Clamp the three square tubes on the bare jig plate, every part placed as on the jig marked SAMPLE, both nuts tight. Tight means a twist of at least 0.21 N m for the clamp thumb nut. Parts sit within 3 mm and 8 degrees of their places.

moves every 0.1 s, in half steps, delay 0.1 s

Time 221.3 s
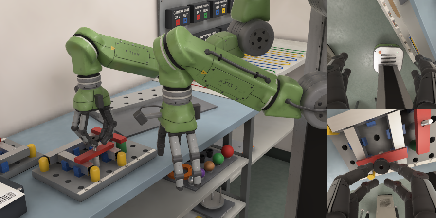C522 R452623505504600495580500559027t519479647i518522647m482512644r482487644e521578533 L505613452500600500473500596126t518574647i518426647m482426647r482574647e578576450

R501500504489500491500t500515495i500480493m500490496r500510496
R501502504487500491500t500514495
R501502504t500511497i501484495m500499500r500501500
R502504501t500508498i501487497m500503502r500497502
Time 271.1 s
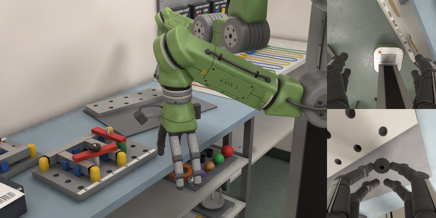C522 R498630638503598481599500514027t518480647i518523647m482512644r482487644e533565582 L505613452500600500473500596126t518574647i518426647m482426647r482574647e578575450

R404466453
R403472448
R405476441
R408480436
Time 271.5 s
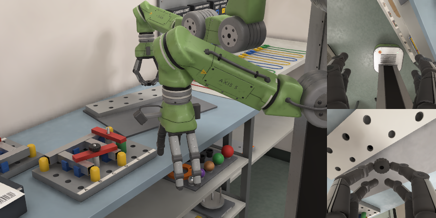C522 R477624628503598481599499513027t518479647i518523647m482513645r482486645e524563581 L505613452500600500473500596126t518574647i518426647m482426647r482574647e578575450

R411482431
R417486425
R427490414
R437490405t500505498r500501500
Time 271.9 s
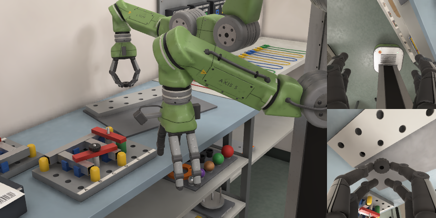C522 R458621613503598481599499513027t518479647i518523647m482513645r482485645e515563576 L505613452500600500473500596126t518574647i518426647m482426647r482574647e578575450

R451492397t500504499r500500501
R464494392500502500500
R480498387
R491498384r500500499
